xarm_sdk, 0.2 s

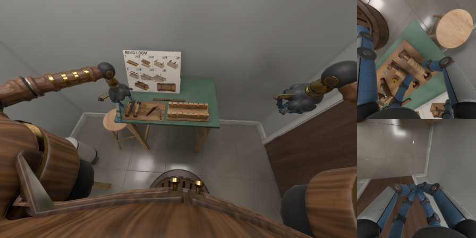R 556 -509 218, 27 -15 -95, 72 -62 31, 5, tips 0 -13 178, 11 0 179, 0 12 178, -12 0 178. L 585 440 61, -1 -1 -100, -7 100 0, 42, tips 0 32 179, 141 0 162, 0 -29 179, -146 0 158. Base. Camera 103 8 735, 52 6 -85, 12 -99 0
right.set_servo_cartesian([556.4, -508.9, 218.1, 162.1, -3.3, 50.1])
right.set_gripper_position(21)
right.move_thumb(0.0, -12.7, 178.4)
right.move_index(11.4, -0.2, 178.5)
right.move_middle(-0.2, 11.7, 178.4)
right.move_ring(-11.9, -0.3, 178.1)
left.set_servo_cartesian([584.7, 439.7, 60.8, -179.7, -0.6, -176.0])
left.set_gripper_position(181)
left.move_thumb(0.0, 32.2, 178.5)
left.move_index(140.7, 0.2, 162.2)
left.move_middle(-0.3, -29.0, 178.9)
left.move_ring(-145.6, -0.2, 158.0)
base.move(0.0, 0.0, 0.0)

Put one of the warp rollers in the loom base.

right.set_servo_cartesian([556.4, -508.7, 218.1, 162.2, -3.4, 50.1])
right.set_gripper_position(0)
right.move_thumb(0.0, -10.5, 177.4)
right.move_index(7.4, -0.2, 176.5)
right.move_middle(-0.2, 7.6, 176.4)
right.move_ring(-8.8, -0.2, 176.1)
left.set_servo_cartesian([584.7, 439.4, 58.1, -179.9, -0.4, -175.9])
left.set_gripper_position(177)
left.move_thumb(0.0, 33.2, 178.5)
left.move_index(145.7, 0.2, 157.2)
left.move_middle(-0.3, -28.0, 178.9)
left.move_ring(-145.8, -0.3, 157.9)
base.move(0.1, 0.0, 0.0)
